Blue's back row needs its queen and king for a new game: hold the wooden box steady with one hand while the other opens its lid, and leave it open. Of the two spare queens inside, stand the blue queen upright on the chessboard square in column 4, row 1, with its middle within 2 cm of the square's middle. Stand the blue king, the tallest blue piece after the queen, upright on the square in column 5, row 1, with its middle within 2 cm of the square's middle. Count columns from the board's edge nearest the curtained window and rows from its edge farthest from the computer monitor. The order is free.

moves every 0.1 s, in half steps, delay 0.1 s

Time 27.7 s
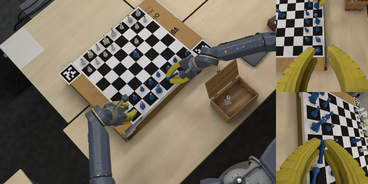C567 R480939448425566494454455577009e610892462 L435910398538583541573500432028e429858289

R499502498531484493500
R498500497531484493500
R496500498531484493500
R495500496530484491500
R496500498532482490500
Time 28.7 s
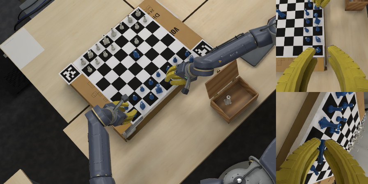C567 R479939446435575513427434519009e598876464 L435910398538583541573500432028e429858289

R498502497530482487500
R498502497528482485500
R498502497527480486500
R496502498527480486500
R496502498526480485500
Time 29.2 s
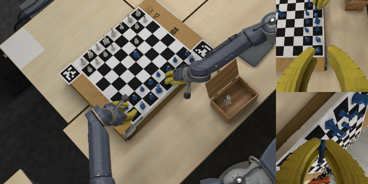C567 R478940446441578522419442489008e589866463 L435910398538583541573500432028e429858289

R496502498526482485500
R499504498526482485500
R499504498525480483500
R499504498526480482500
R498504497525480480500
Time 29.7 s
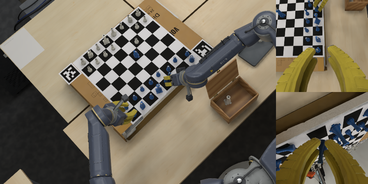C567 R478941445448579531417461461008e580857460 L435910398538583541573500432028e429858289

R499504498524480481500
R500504500522482482500
R500504500523482479500
R499504498523480479500
R501504497521480480500
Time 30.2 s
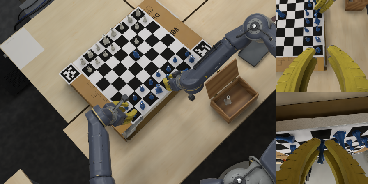C567 R477942445455580540421487440008e570848453 L435910398538583541573500432028e429858289

R500504500519482481500
R500504500514488485500
R500502500510492489500
hold
hold
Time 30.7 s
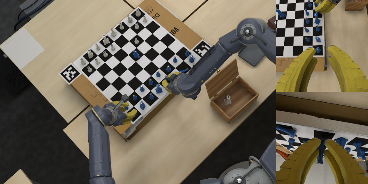C567 R477943445461580546429506429008e562843447 L435910398538583541573500432028e429858289

hold
R499504498
R499508498501498502500
R497510499503498501500
R498512501503498501500
R497514499
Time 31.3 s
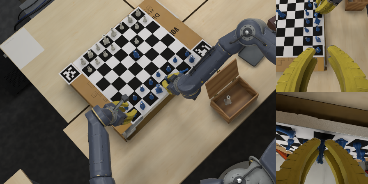C567 R477944445460579546430506429008e562844447 L435910398538583541573500432028e429858289

R500512500
R500508500
hold
R500502500
hold
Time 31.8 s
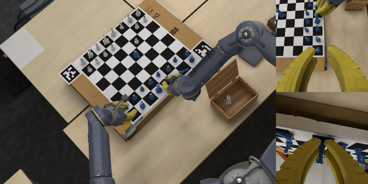C567 R477947445459579546430506428009e561846446 L435910398538583541573500432028e429858289

hold
R500502500500500500514
hold
hold
hold
hold
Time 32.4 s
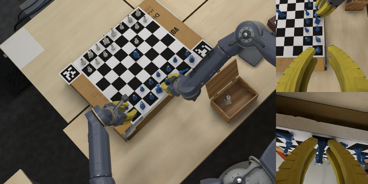C567 R477947445459579546430506428024e561847446 L435910398538583541573500432028e429858289

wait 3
R503496498
R506494494
R510488489
R516480481
R521466476
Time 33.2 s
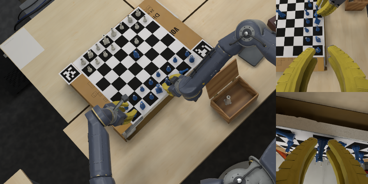C567 R478945443459579546430506428024e562845447 L435910398538583541573500432028e429858289

R522452478
R521448485497502502500
R523450496491506505500
R527462510484510508500
R528480520475514513500
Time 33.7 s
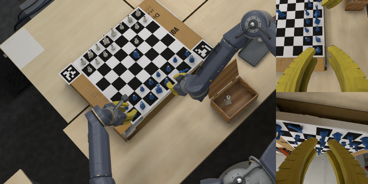C567 R485933439458579544428501430024e566834449 L435910398538583541573500432028e429858289

R531490528472516515500
R533494532470518513500
R533494532470518513500
R533494532468518512500
R531494533468518512500
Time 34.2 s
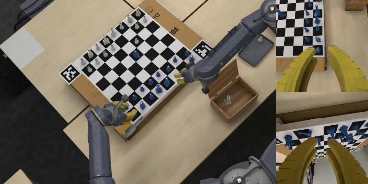C567 R493930446454584530420475446024e585837463 L435910398538583541573500432028e429858289

R530494531469518511500
R532494530470518509500
R532494530469518507500
R531494533469518507500 L505502504497500502500
R533494532468518505500 L513506513495502508500
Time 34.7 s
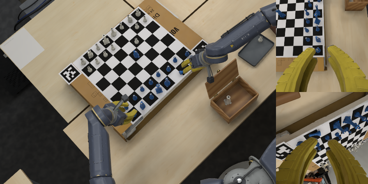C567 R502928455450586513415455471024e605844472 L435910398538583541573500432028e429858289

R533494532468518505500 L526514528492504514500e497492537
R532494530468518505500 L538520545487504522500
R532496530467520503500 L551524558483506526500
R531494533468520501500 L556528562483508529500
R532492530468518501500 L556528562481508530500
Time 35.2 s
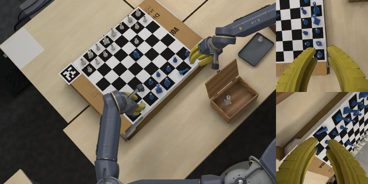C567 R511926463448585497415448502024e622849476 L445915409524592530569505428028e428857302

R532494530467518499500 L557528564481508530500
R533494532467518499500 L558528566481508530503
R532494530468518498500 L557528564478508529500
R533494532467518496500 L559528563478508529500
R532496530466516495500 L559530563478508529500
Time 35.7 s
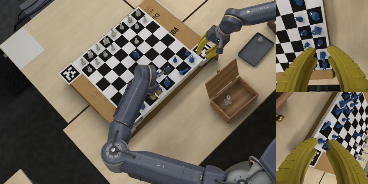C567 R519925471447583482417453529024e634855477 L459922425502599513562509422028e433854335

R532496530468516493500 L556530562477508528500
R532494530468516493500 L556528562477508528500
R533496532467518492500 L556530562477508528500
R533496532468516489500 L557532564476508526500
R532496530468516489500 L555534560477508523500
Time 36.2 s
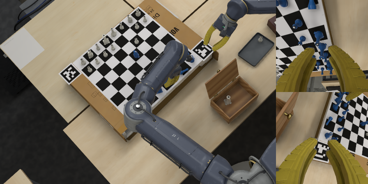C567 R528923479447578465421471554024e640859476 L474931442476597492554507416032e452850371

R532498530468516489500 L552536555477508523500
R532502530469514488500 L543532544480506521500
R530502531471512487500 L531524533488504514500
R523504523477510488500 L515514517493502509500
R516504516484508493500 L506506506
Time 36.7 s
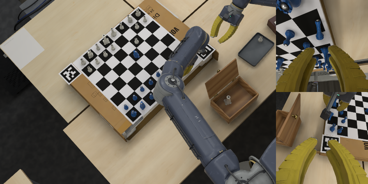C567 R537923488450570449429500570024e640861476 L487939455457587476548500412032e481853396

R510502508491506496500
R504500502496502498500
hold
hold
hold
L500504500500502500495
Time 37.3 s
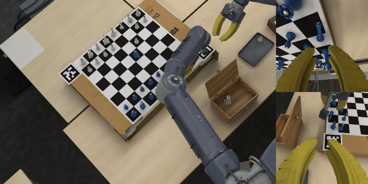C567 R539923489450568446431507572024e639862476 L488940456456586476548500412032e484853397

L500512500
L500520500
L500526500501500497500
L500526500
L500522500
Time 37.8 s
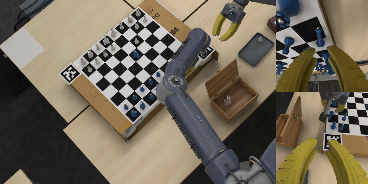C567 R539923489450568446431506572024e639862476 L488944456457587476547499412029e484856397

L501518502
L500514500
L500508500
L500504500
hold
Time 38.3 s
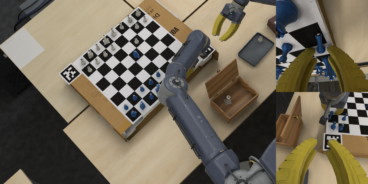C567 R539923489450568446431506572024e639862476 L488948456457587476547499412029e485859397

L500500500500500500485
hold
hold
hold
hold
hold
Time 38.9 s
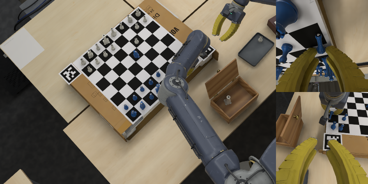C567 R539923489450568446431506572024e639862476 L488948456457587476547500412018e485860397

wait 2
L500496500
L500492500
L500482500
L500474500
L500474500
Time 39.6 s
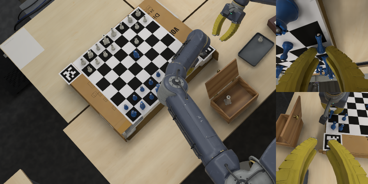C567 R539923489450568446431506572024e639862476 L488946456456587476547500412017e485858397

L500482500
L500490500
hold
hold
hold
R501500502500500500497 L502500499503500498500
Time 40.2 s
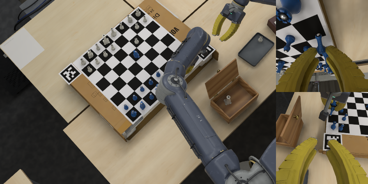C567 R539923489450568446431506572024e639862476 L488942456457587476547500412017e484855397

L502498499510498494500
R500500500 L501496502515496486500e454508469
L503494501521494480500
L503494501524492478500
L505492501526492477500
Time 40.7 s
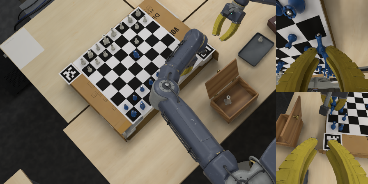C567 R539923490450568446431506572023e639862476 L488941456465592485550505413017e475856392

L505494501525492476500
L505494501525492476500
L505496501526492473500
R499500498 L505498501524492474500
R490502495 L504500502523492472500
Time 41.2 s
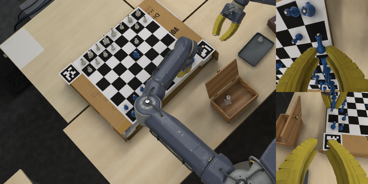C567 R539923489450568446431506572023e639862476 L490939456487599506558512420017e460862378

R477504488 L507502503523492472500
R456506477501500497500 L505504501523492472500
R438506467 L505504501523492472500
R428506462501498497500 L505504501520492472500
R425508461503498498500 L507506503519492470500
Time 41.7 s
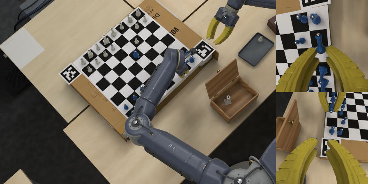C567 R530924485451569446431507572023e632863475 L491940457510596526568512427017e451873363

R422508460503500498500 L507508503519492470500
R424508459501500497500 L508508502519492470500
R432508461e439500488 L508508502520494472500
R442510462502500499500 L507508503519494473500
R455512464 L504506502513494478500
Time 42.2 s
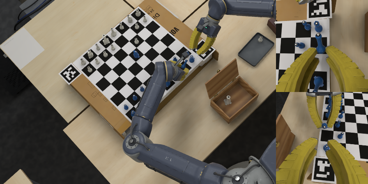C567 R512927475453570446430508571023e615865473 L493941458531586541575505434017e448888350

R463514466 L503504501508496486500
R477510477
R485504483 L500500500502500499500
hold
R499502498
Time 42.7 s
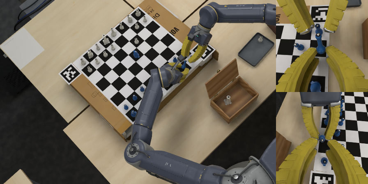C567 R501929467454571447431508571023e608866471 L494942458541577550577500436017e449893345

hold
R500500500
hold
R499502498
R497508495502500499500
R495516491
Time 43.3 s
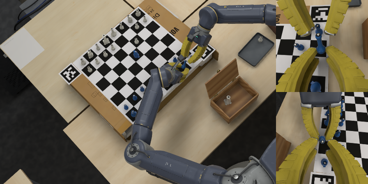C567 R501930466453571447431508572023e608866471 L494942458541577550577500436017e449893345

R492520491
R492520491
R494518490
R496512493
R499508498
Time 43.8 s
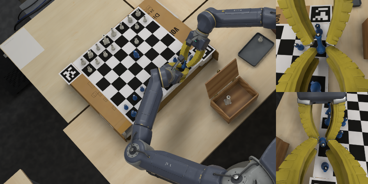C567 R499935463454572447430508571023e606869469 L494942458541577550577501436017e449893345

hold
R500500500
R498498501503500501477
hold
R500500500500500500500
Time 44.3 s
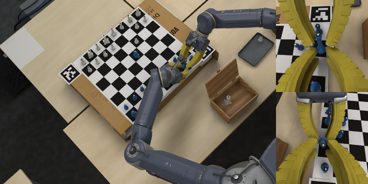C567 R499935464454572448430507572023e606870469 L494942458541577550577501436017e449893345

hold
hold
hold
hold
hold
